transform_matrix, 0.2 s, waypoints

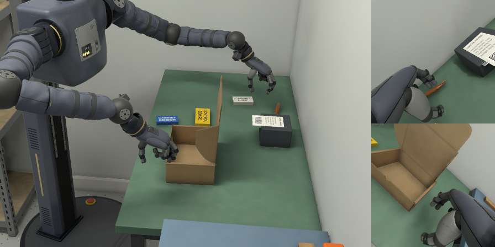R 484 -224 934, -6 8 -99, 83 56 0, 62, tips 15 8 124, 23 85 126, 6 85 125, -10 40 66, -22 39 60. L 632 411 913, 5 1 -100, -99 -17 -5, 45, tips 15 -17 124, 24 -77 125, 6 -77 125, -10 -40 66, -21 -39 60. Base. Camera 1040 -1336 1785, -33 80 -50, 92 39 2
right matrix: -0.553 0.831 -0.059 0.484 0.827 0.556 0.085 -0.224 0.103 -0.002 -0.995 0.934; gripper: 0.062; thumb: 0.015 0.008 0.124; index: 0.023 0.085 0.126; middle: 0.006 0.085 0.125; ring: -0.010 0.040 0.066; little: -0.022 0.039 0.060
left matrix: 0.166 -0.985 0.047 0.632 -0.986 -0.166 0.005 0.411 0.003 -0.047 -0.999 0.913; gripper: 0.045; thumb: 0.015 -0.017 0.124; index: 0.024 -0.077 0.125; middle: 0.006 -0.077 0.125; ring: -0.010 -0.040 0.066; little: -0.021 -0.039 0.060
base: 0.000 0.000 0.000

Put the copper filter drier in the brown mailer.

right matrix: -0.556 0.829 -0.055 0.483 0.825 0.559 0.081 -0.224 0.098 -0.001 -0.995 0.934; gripper: 0.061; thumb: 0.015 0.009 0.124; little: -0.021 0.039 0.060
left matrix: 0.160 -0.984 0.075 0.667 -0.987 -0.160 0.009 0.448 0.003 -0.076 -0.997 0.910; index: 0.023 -0.077 0.125
base: 0.000 0.000 -0.001
